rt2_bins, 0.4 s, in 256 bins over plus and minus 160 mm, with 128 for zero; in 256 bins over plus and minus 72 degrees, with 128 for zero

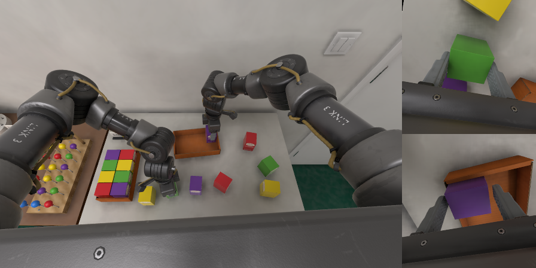R 575 -79 66, 0 1 -100, -100 -6 0, 74. L 323 108 65, 0 0 -100, 97 22 0, 58. Base. Head -3 58. Camera 119 -4 774, 53 -3 -85, -6 -100 0

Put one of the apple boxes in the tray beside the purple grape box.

0 128 128 139 128 128 128 85 128 128 128 128 128 128 127 128 128 128 128 128
